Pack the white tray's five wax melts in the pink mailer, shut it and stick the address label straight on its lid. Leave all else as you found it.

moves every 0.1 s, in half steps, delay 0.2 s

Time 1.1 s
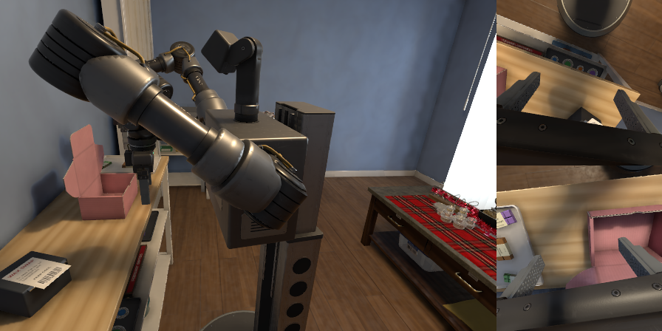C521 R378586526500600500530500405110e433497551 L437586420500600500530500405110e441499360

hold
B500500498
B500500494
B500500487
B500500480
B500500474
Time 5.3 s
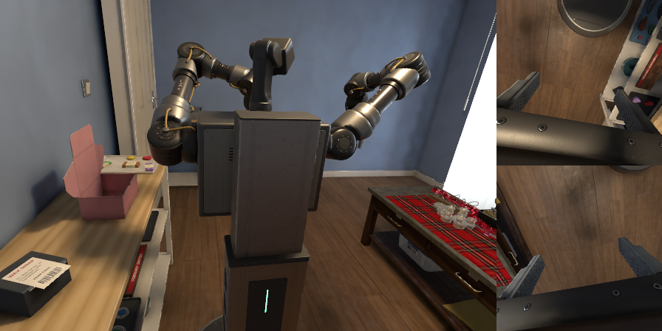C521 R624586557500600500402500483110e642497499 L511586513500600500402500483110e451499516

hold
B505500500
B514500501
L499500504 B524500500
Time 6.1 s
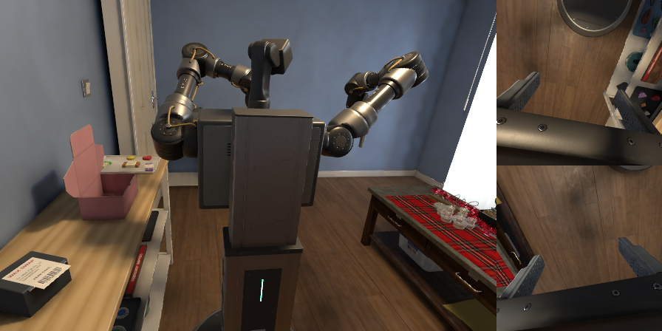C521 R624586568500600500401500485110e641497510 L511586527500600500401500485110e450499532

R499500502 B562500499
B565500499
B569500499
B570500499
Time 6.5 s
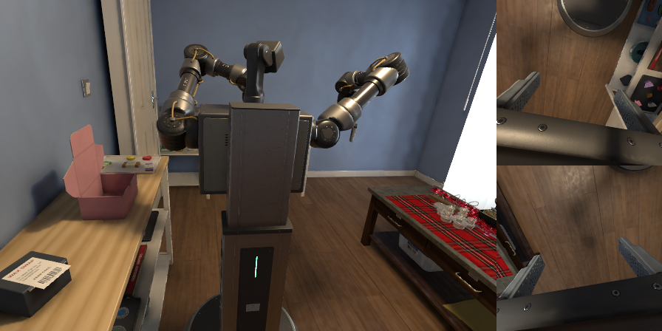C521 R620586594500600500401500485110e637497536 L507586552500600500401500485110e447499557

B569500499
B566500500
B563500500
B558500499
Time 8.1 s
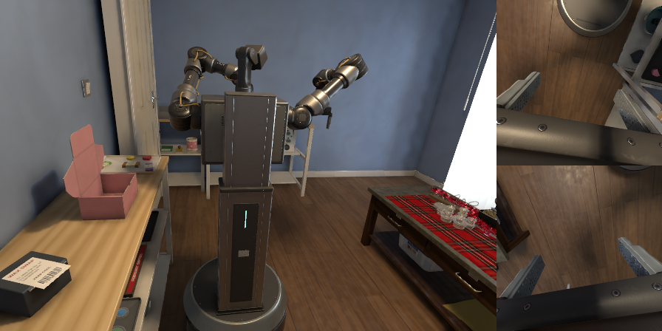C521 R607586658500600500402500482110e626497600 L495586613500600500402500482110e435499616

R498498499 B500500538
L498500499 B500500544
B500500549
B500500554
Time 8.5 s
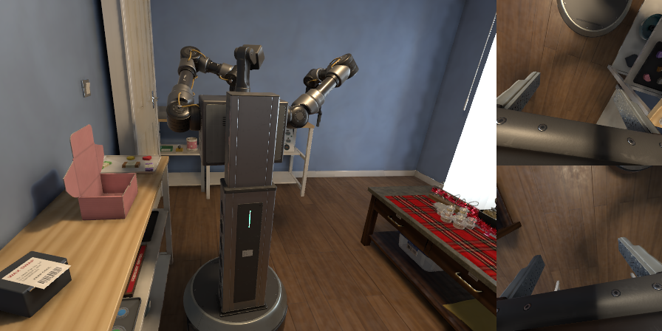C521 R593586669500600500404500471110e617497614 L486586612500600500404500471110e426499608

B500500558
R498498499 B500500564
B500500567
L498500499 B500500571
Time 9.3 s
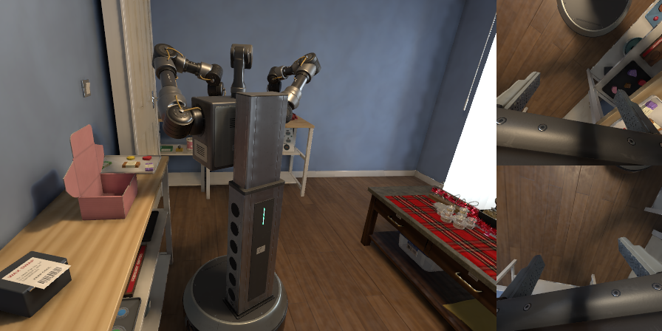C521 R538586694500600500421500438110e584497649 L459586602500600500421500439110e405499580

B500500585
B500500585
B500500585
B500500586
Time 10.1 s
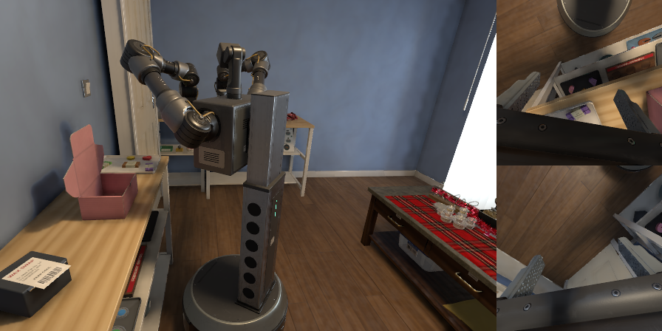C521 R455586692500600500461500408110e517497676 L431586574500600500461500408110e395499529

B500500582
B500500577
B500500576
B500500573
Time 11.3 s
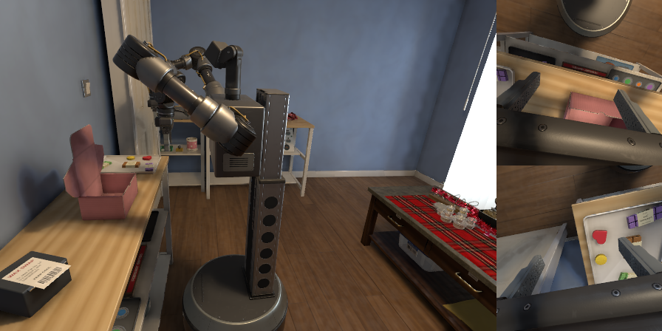C521 R371586637500600500522500402110e430497659 L420586527500600500522500402110e418499468

R501500503 B500500528
B500500521
B500500515
R501498503 L499500502 B500500508
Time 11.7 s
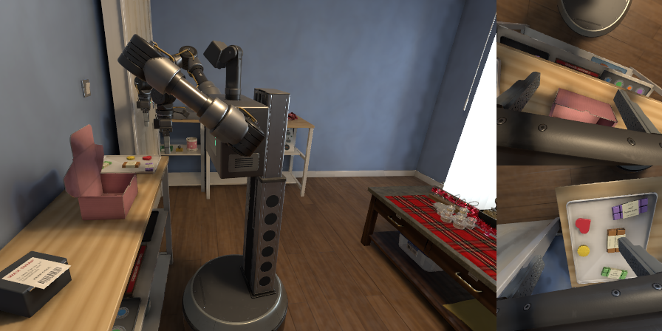C521 R361586624500600500532500405110e416497650 L422586519500600500532500405110e427499458

hold
hold
hold
hold
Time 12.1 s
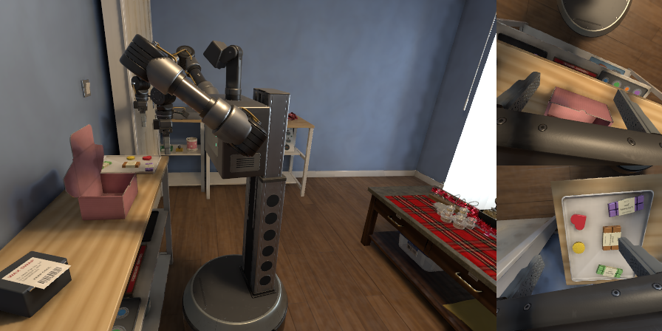C521 R360586622500600500533500406110e414497649 L422586518500600500533500406110e428499458

hold
hold
R501500503500502500500
R501498509499504502500
R503498518497506503500
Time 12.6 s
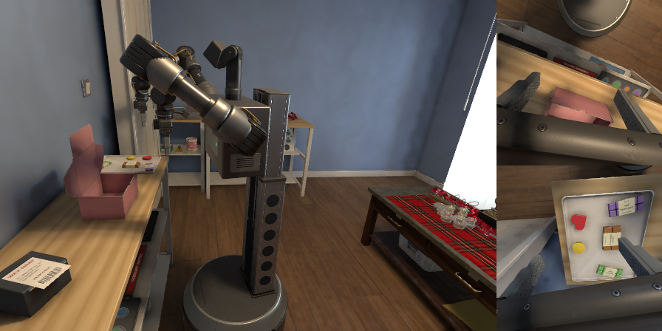C521 R360586622500600500533500406110e414497649 L422586518500600500533500406110e428499458

R504498525497510503500
R507498530495512503500
R507500536494516504500e530512531
R510502539492518506500e537516535
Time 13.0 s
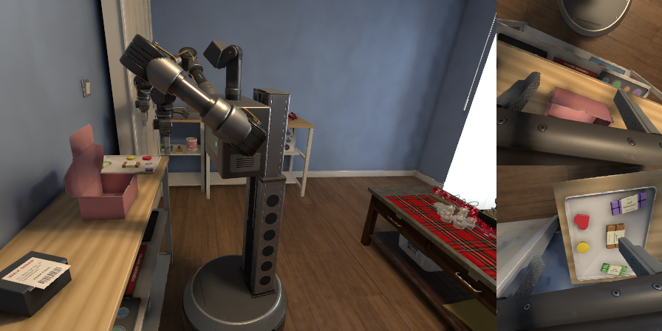C521 R361585627498600497527498404110e418499653 L422586518500600500533500406110e428499458

R513506542490520505500e539524540
R516512541488520504500
R514518540488520504500
R513524536487520502500
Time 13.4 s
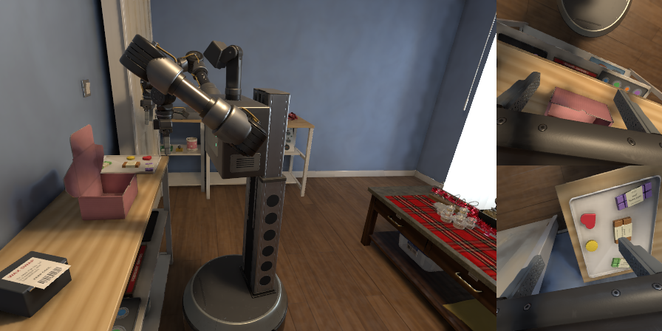C521 R363587635493599490513491401110e426505662 L422586518500600500533500406110e428499458

R515530530485522501500
R516538522483522501500
R513544513481518500500
R508548503481516500500e516574535
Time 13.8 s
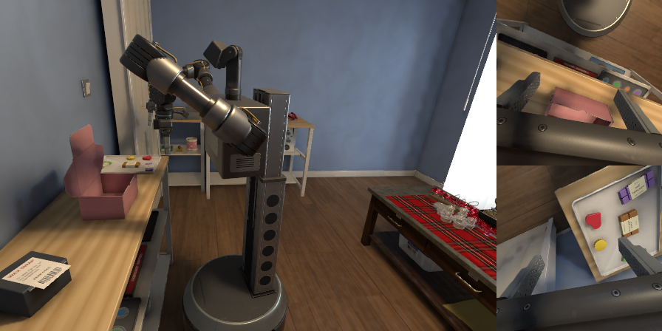C521 R366592641490598482500482402110e432513669 L422586518500600500533500406110e428499458

R503550491482514498500e507578530
R497552476480510498500e498584525
R493552464480508496500e488582517
R488550452482504496500e480578510
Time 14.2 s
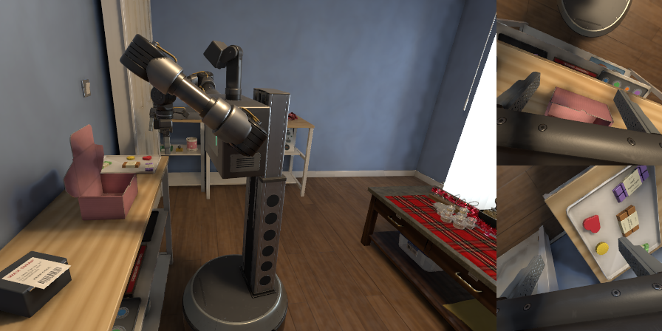C521 R367604640488594467488466407110e435532678 L422586518500600500533500406110e428499458

R485546442484500497500e468574500
R480536434486498498500e460566493
R477530429489496496500e452558486
R476524427491494497500
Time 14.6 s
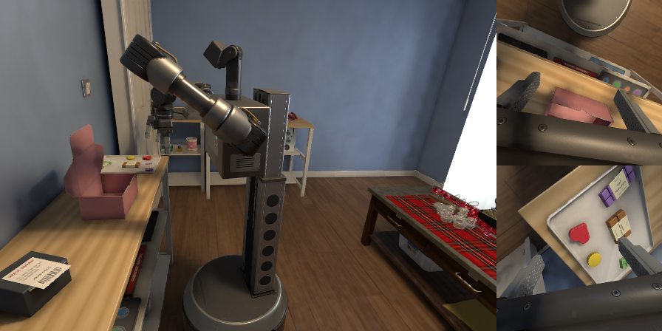C521 R364613629490589456486455412110e429548679 L422586518500600500533500406110e428499458

R474516426492492497500e446542478
R472506425494490500500e444528473 Le499498502
R471500427497488501500e442516470
R473494430501488503500e441508468
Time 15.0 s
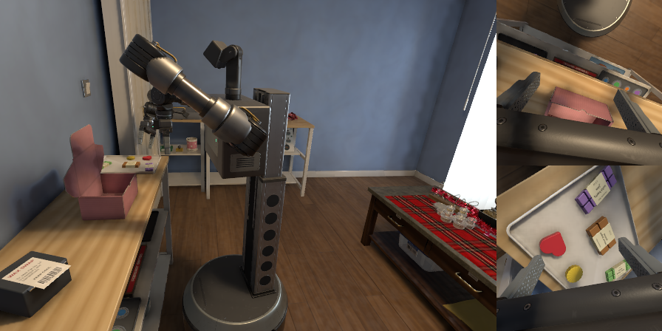C521 R359617614494587451490450414110e418557674 L422586518500600500533500406110e428499458

R473488434503488503500e444502465
R477486442503490503500e449496469
R478484451505490504500e456486468
R480482458505492504500e461480472
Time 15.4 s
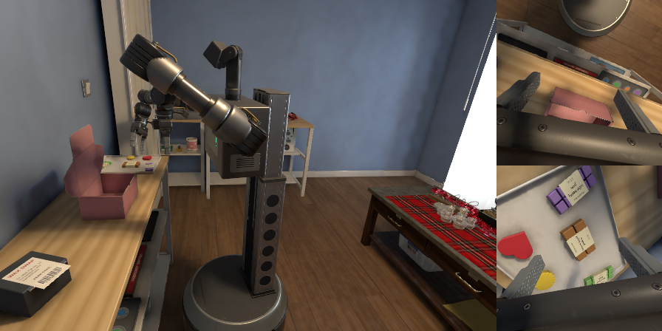C521 R353615600497588452498452412110e406557667 L422586518500600500533500406110e428499458

R482480465507492504500e465480472
R485482470507494504500e470484477
R487484475505496504500e477486482
R489486482505496504500e482484486
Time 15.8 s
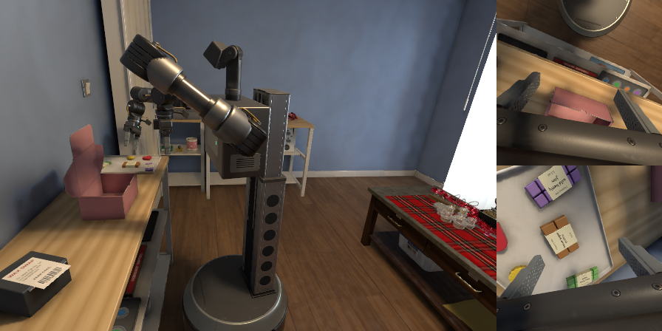C521 R349611592497590456505456410110e399553661 L422586518500600500533500406110e428499458

R492488487505496504500e485486487
R494492492e490492491
R497496495e496496499
hold
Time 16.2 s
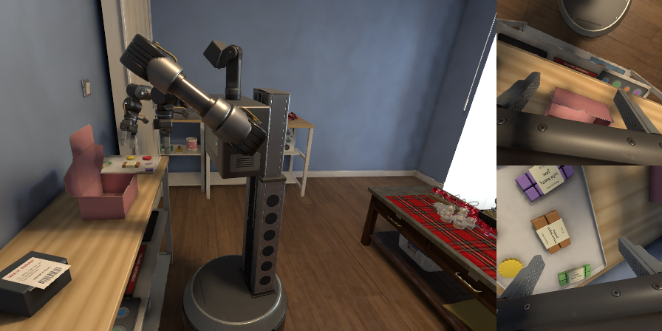C521 R347609589496591458508459409110e396551658 L422586518500600500533500406110e428499458

hold
R502502501502498501468
R503516503515496501500
R504534508527492501500e473482472
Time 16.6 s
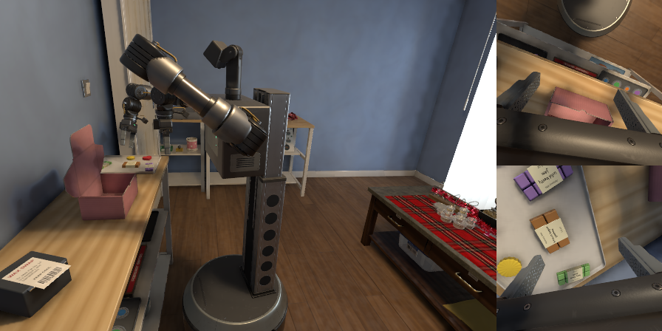C521 R347609589496591459508459409110e396550658 L422586518500600500533500406110e428499458

R504550512542490499500e457466450
R503558516549486497500e448458434
R503550516545488498500e452464434
R502536513534492499500e464470444
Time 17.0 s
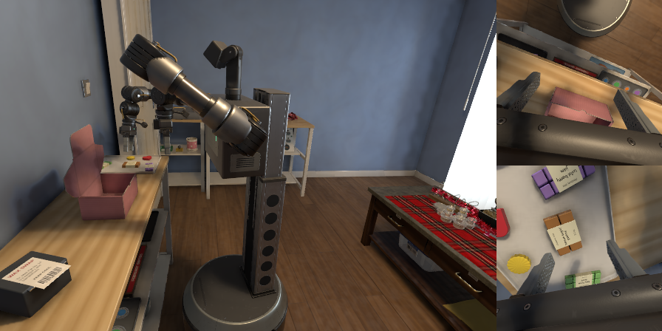C521 R348619592499599484515484402078e388545649 L422586518500600500533500406110e428499458

R503518509519496500500
R503506505508498501500
R502500501
hold
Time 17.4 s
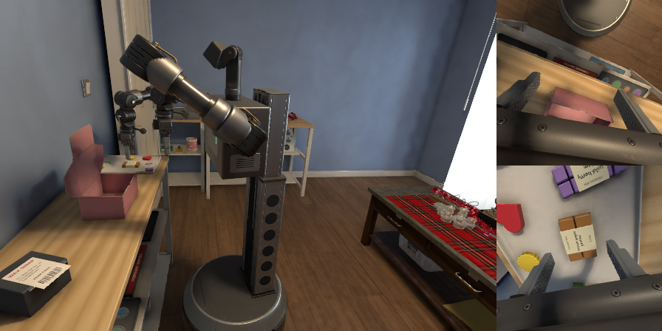C521 R348624594499600500519500402078e383541641 L422586518500600500533500406110e428499458

R501502498
R501518498e498504499
R501534498498502499500e496498492
R500542500e495496490
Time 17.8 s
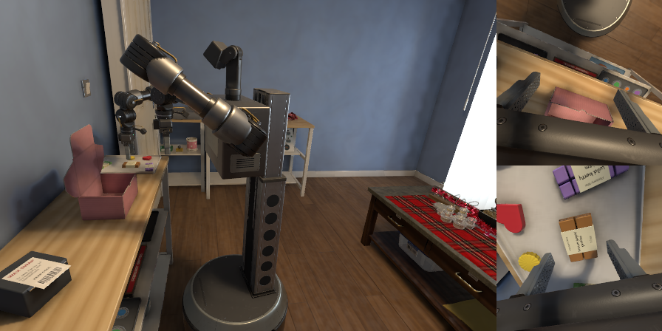C521 R348625593499600500519501402078e382541641 L422586518500600500533500406110e428499458

R500540500e494504492
R500536500e496506494
R500534500e496510494
R500520500e498510499
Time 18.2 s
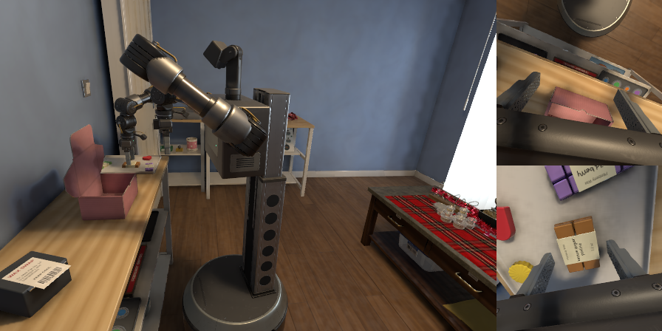C521 R348634593500600500518500402078e381542639 L422586518500600500533500406110e428499458

Re499508502
hold
hold
hold
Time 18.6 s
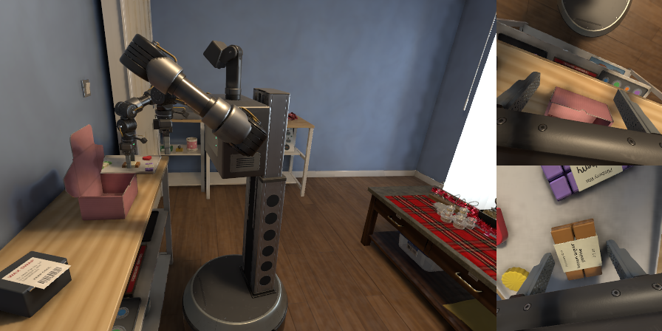C521 R348636593500600500518500402078e381543639 L422586518500600500533500406110e428499458

hold
hold
R501498498
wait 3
R500500500500500500460
R500500500500500500460
R500500500500500500460
R500500500500500500460
R500500500500500500460
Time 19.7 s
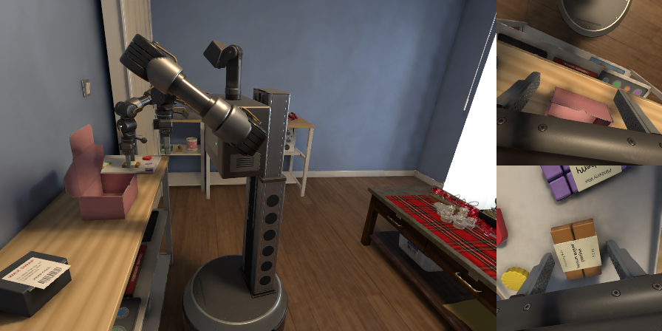C521 R348636593500600500518500402074e381543639 L422586518500600500533500406110e428499458

R500500500500500500490
R501484498500500500490 L504498482500492500500
R501458498500500500490 L507498452500480500500
R509438478502488501500 L511496417500466500500
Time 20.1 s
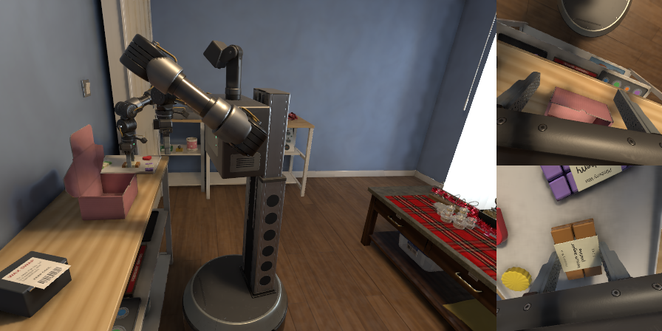C521 R348636593500600500518500402055e381543639 L422586518500600500533500406110e428499457

R521430442502468501500e492448468 L515494391500454500500
R530438409502448501500e482432439 L517492379500448500500
R535452394501438498500e476442425 L517492377500448500500
R539462389501434498500 L517494379500448500500e571486393
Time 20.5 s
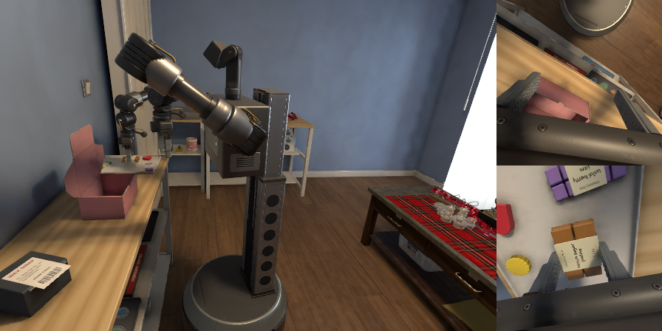C521 R351624586499600500533500406055e380533633 L424585500500600500558500418110e433500436

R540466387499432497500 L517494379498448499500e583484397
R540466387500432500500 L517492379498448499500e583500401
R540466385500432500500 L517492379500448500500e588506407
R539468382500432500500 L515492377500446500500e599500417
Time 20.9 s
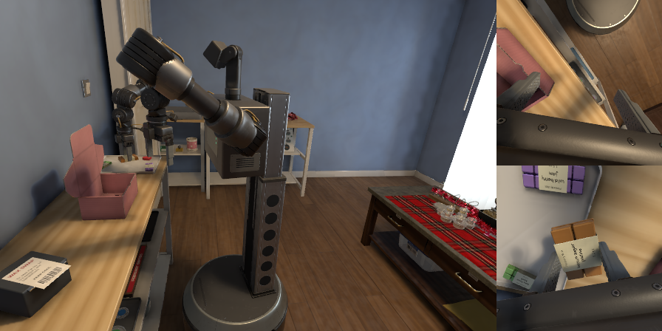C521 R359616562500600500573500432055e375524615 L427584474500600500584500445110e449499414

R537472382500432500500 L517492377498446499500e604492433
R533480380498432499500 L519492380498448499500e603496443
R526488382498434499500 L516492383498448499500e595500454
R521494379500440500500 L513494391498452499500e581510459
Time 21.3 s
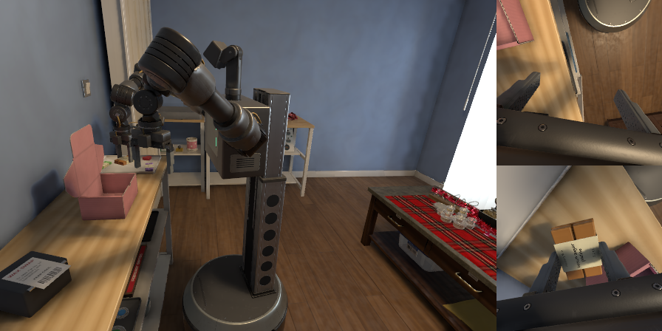C521 R367609537499600501597501475055e374518592 L431582448500600500598500482110e471499398

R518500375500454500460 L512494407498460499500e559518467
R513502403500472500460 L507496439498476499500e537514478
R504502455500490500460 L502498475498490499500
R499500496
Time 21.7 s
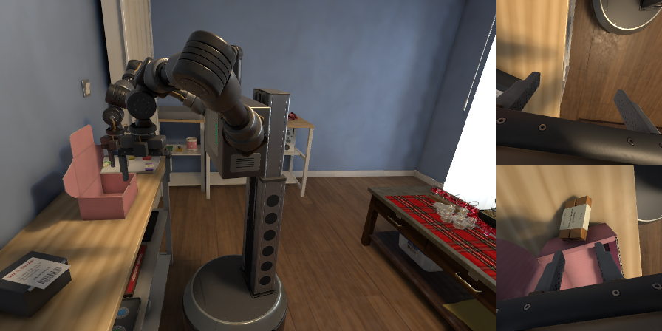C521 R371608515500600501599500512045e376517572 L434581429500600501599500511110e483501392

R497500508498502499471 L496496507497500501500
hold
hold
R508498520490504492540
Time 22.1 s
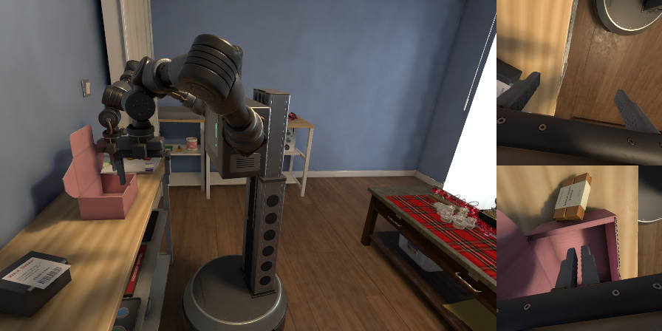C521 R372609510500600500599500516000e377518567 L434581426500600500599500516110e484502391

R514498547477508482540
R510500577463512471540
R505502594456516462540
R495510593453516457540
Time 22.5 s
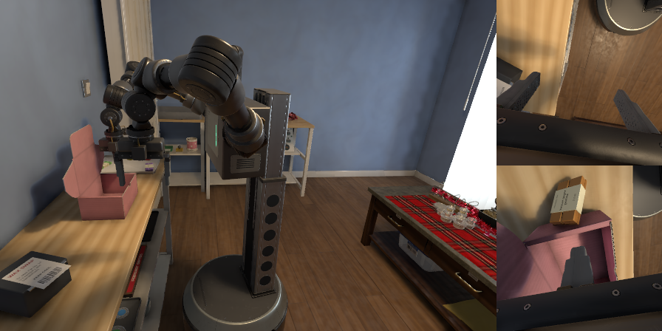C521 R373608513505600493599496514000e374520577 L434581425500600500599500516110e484502391

R486518582454516455540
R472536552456516454536e517596621
R465548524458514455500e511594569
R464550501466510463500e501584523
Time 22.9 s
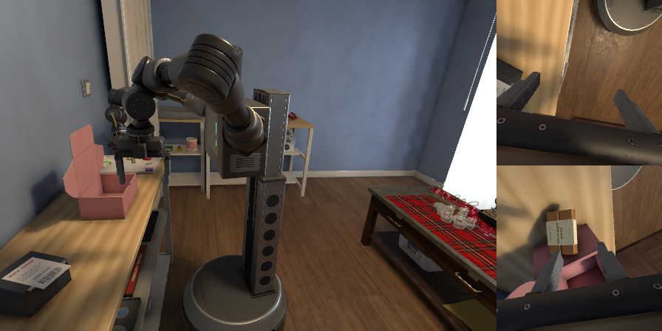C521 R372610531530587461595471508058e372536617 L434581426500600500599500516110e484502391

R472544491475508473500e495568503
R485524489485504487500
hold
hold
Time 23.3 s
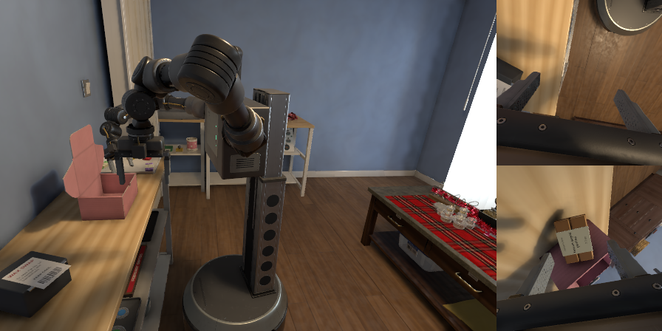C521 R365620533547564439585449511080e373553625 L433581426500600500599500516110e485502391

hold
hold
hold
hold
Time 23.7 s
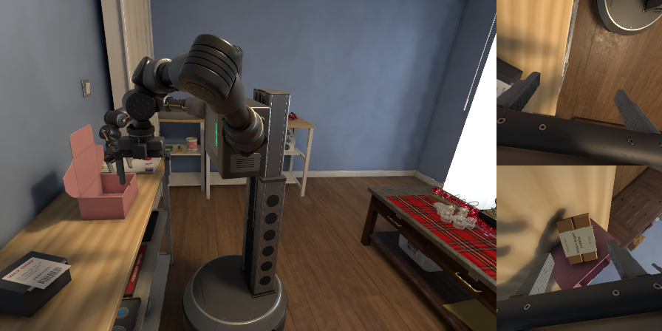C521 R365621533547562437584447512080e373554625 L434581426500600500599500516110e484502391

R499500502
hold
hold
hold
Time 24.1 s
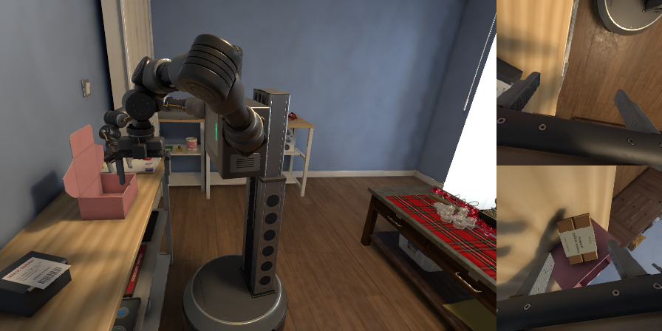C521 R365621533547562437584448512080e373554625 L434581426500600500599500516110e484502391

R509512486498500499500
R518520477496500499500
R521524473
R516520478
R515518480
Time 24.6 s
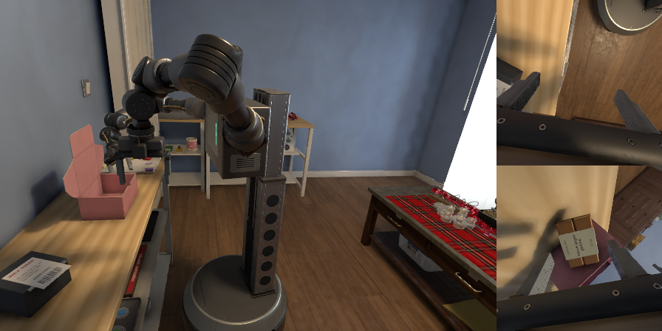C521 R367624530548561436584447513080e373558623 L434581426500600500599500516110e484502391

R514516484
R509510490
hold
hold
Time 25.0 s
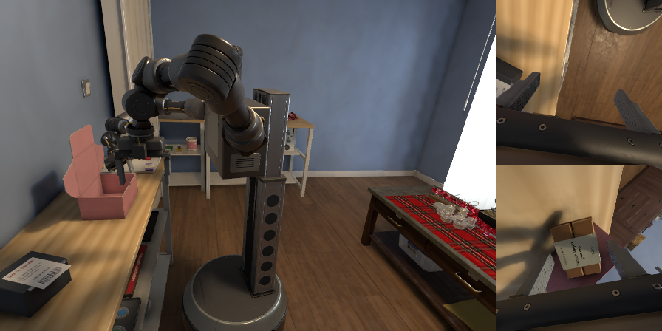C521 R370628526548560436584447513080e372561621 L434581426500600500599500516110e484502391

hold
R500500500500500500460
R498500499500500500460
R500500500500500500460
R500500500500500500460
